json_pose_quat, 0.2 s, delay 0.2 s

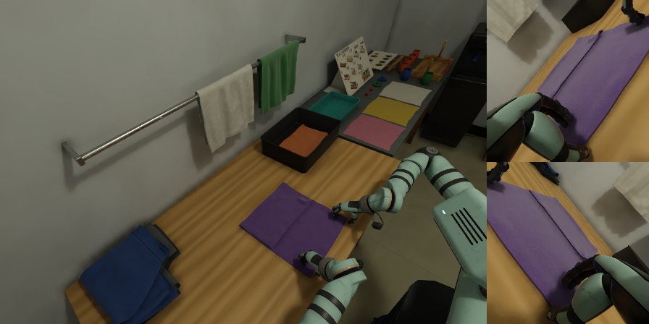R 516 -132 802, 7 1 -100, 98 17 7, 38, tips 13 14 105, 18 64 106, 3 64 106. L 511 113 804, 7 -1 -100, -98 18 -7, 38, tips 13 -14 105, 18 -65 105, 4 -65 106. Base. Camera 390 486 1644, 53 -51 -68, -74 -66 -9
{"right": {"position": [0.516, -0.132, 0.802], "rotation": [0.021, 0.644, 0.764, 0.026], "gripper": 0.038, "thumb": [0.013, 0.014, 0.105], "index": [0.018, 0.064, 0.106], "middle": [0.003, 0.064, 0.106]}, "left": {"position": [0.511, 0.113, 0.804], "rotation": [0.023, -0.639, 0.768, -0.027], "gripper": 0.038, "thumb": [0.013, -0.014, 0.105], "index": [0.018, -0.065, 0.105], "middle": [0.004, -0.065, 0.106]}, "base": [0.000, 0.000, 0.000]}

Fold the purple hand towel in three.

{"right": {"position": [0.516, -0.131, 0.792], "index": [0.018, 0.065, 0.106]}, "left": {"position": [0.511, 0.113, 0.794], "rotation": [0.023, -0.639, 0.769, -0.026], "index": [0.018, -0.066, 0.105]}}
